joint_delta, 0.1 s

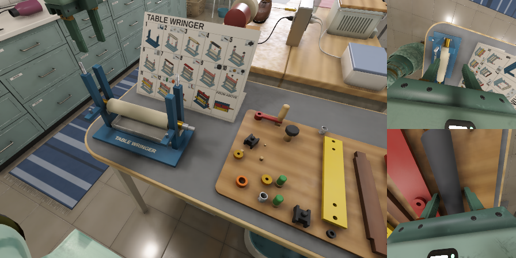R joints 101 57 -110 70 -108 86 -12, 553 -461 32, -1 -1 -100, -1 -100 1, 60. L joints 141 64 -117 83 -120 127 -116, 496 463 287, 0 1 -100, 100 5 0, 54. Torso joints 262. Base. Head 25 49. Camera 169 33 494, 60 28 -75, 42 -91 0

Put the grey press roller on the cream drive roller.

R494500501499501493502500 B500500500
